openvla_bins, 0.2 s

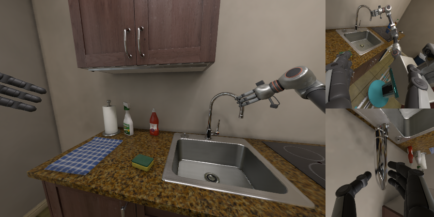R 476 -44 662, -45 38 81, -82 19 -54, 39, tips 0 -29 145, 23 27 147, 0 27 147, -23 27 147. L -279 -34 192, 89 34 32, 39 -14 -91, 126, tips 0 76 145, 23 -74 147, 0 -74 147, -23 -74 147. Base. Camera 1308, 0 -98 -20

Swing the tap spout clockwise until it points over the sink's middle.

127 129 130 128 128 128 33 128 134 128 128 122 128 128 122 128 128 122 128 128 128 128 128 128 128 255 128 128 128 128 128 128 128 128 128 128 128 128 128 128 128
